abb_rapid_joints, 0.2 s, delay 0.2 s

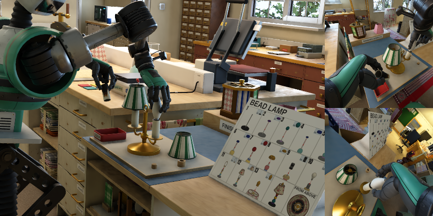R joints 125 9 -122 86 100 -99 148, 506 -75 196, 1 0 -100, 15 -99 0, 40, tips 14 18 124, 24 74 125, 6 74 125, -10 40 60, -22 39 55. L joints 12 51 10 128 79 -76 32, 430 201 222, -10 -56 -82, -98 19 0, 21, tips 16 -29 125, 23 -65 125, 6 -66 125, -10 -42 57, -22 -41 52. Torso joints 243. Base. Camera -373 -1483 572, 52 82 -22, 85 -52 6
T_ROB_R: MoveAbsJ [124.6,8.5,-121.8,86.2,100.3,-98.6,147.6], vmax, fine, tool0;
T_ROB_R: g_MoveTo 40.4;
T_ROB_R: Set_thumb [14.3,18.5,124.3];
T_ROB_R: Set_index [23.9,73.5,125.4];
T_ROB_R: Set_middle [5.6,74.3,125.3];
T_ROB_R: Set_ring [-10.0,40.0,60.0];
T_ROB_R: Set_little [-21.6,39.2,54.5];
T_ROB_L: MoveAbsJ [11.8,51.1,9.7,128.1,79.2,-76.3,32.5], vmax, fine, tool0;
T_ROB_L: g_MoveTo 21.5;
T_ROB_L: Set_thumb [15.7,-28.7,124.8];
T_ROB_L: Set_index [23.4,-64.8,125.3];
T_ROB_L: Set_middle [6.3,-65.6,125.2];
T_ROB_L: Set_ring [-10.3,-41.9,57.4];
T_ROB_L: Set_little [-21.5,-41.1,52.0];
Set_torso [242.7];
Set_base [0.0,0.0,0.0];

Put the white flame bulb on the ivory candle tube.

T_ROB_R: MoveAbsJ [131.9,24.3,-123.8,111.2,76.7,-74.3,112.8], vmax, fine, tool0;
T_ROB_R: g_MoveTo 40.3;
T_ROB_R: Set_thumb [14.1,18.1,124.2];
T_ROB_R: Set_index [23.8,73.6,125.3];
T_ROB_R: Set_middle [6.6,74.2,125.2];
T_ROB_R: Set_ring [-10.0,39.6,64.5];
T_ROB_R: Set_little [-21.5,39.1,58.2];
T_ROB_L: MoveAbsJ [11.9,51.2,9.9,128.3,79.3,-76.5,32.8], vmax, fine, tool0;
T_ROB_L: g_MoveTo 6.7;
T_ROB_L: Set_thumb [15.8,-35.6,123.3];
T_ROB_L: Set_index [23.7,-61.2,124.4];
T_ROB_L: Set_middle [6.3,-62.3,124.1];
T_ROB_L: Set_ring [-10.5,-42.1,57.3];
T_ROB_L: Set_little [-21.2,-41.1,51.9];
Set_torso [240.6];
Set_base [0.1,-0.1,0.0];
